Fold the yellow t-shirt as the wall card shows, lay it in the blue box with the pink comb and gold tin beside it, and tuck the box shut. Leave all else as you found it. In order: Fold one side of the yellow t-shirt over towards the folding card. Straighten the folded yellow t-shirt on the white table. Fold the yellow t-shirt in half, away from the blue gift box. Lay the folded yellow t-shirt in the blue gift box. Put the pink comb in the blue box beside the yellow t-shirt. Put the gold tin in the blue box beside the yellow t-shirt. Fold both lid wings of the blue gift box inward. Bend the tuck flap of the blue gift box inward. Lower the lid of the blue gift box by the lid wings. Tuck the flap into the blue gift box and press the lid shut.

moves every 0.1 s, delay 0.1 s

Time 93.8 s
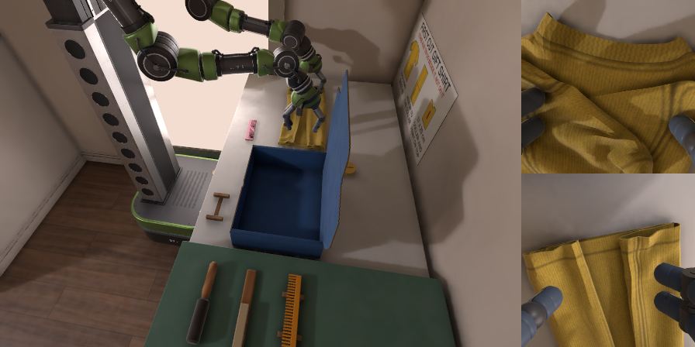C550 R534664444500600500403500526068t500457645i512542646m488542646e431600443 L545677515500600500600500495097t500557645i512444647m488442646e447601541

Lt500504500m500496500
Lt500505500i500496500m500495500
hold
Lt500505500i500493500m500494500
Lt500504500
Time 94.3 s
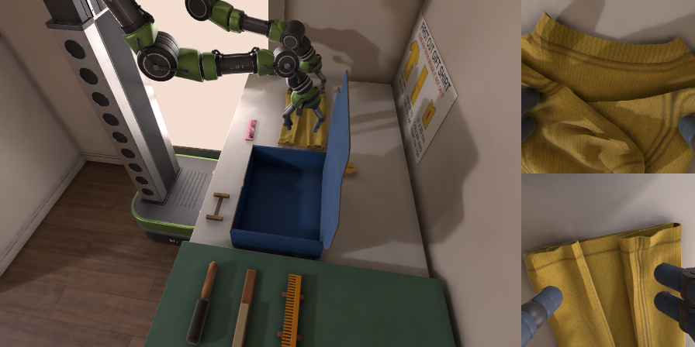C550 R534664444500600500403500526068t500457645i512542646m488542646e431600443 L545676515500600500600500495107t500563645i512441647m488437646e447601541

Lt500506499i500492499m500495499
Li500494499
Lt500508499i500495499m500495499
Li500499500m500496500
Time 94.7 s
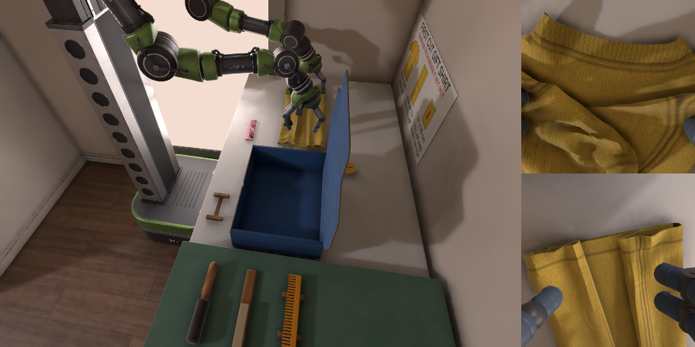C550 R534664444500600500403500526068t500457645i512542646m488542646e431600443 L545677515500600500600500495119t500568645i512432646m488432646e447601541

Lt500507499i500498500m500494500
L499499500t500504500
Lm500498500
Lt500500501m500501501
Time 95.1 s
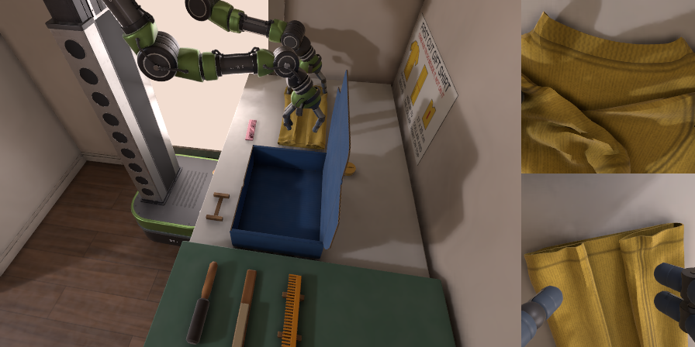C550 R534664444500600500403500526068t500457645i512542646m488542646e431600443 L545677515500600500600500495126t500576645i512430646m488425646e447601541

L499498500t500498501i500502501
L499490501t500492503i500506502m500507503
L499480501t500486504i500511503m500511503
L500473502t500481505i500514503m500515504
L499471502t500486503
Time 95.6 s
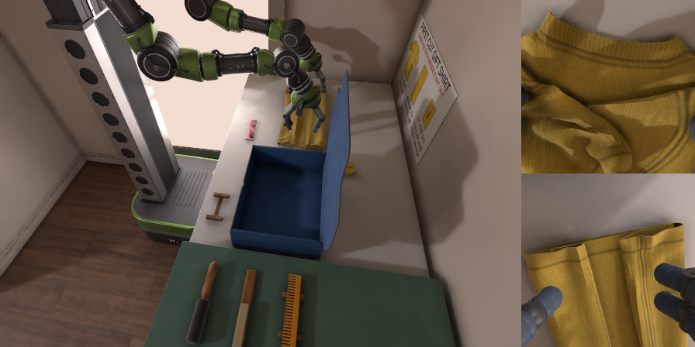C550 R534664444500600500403500526068t500457645i512542646m488542646e431600443 L545674515500600500600500495118t500569647i512435648m488431648e446602541

L499470502t500509497i500490498m500494498
L499472502
L500479502
Lm500496498
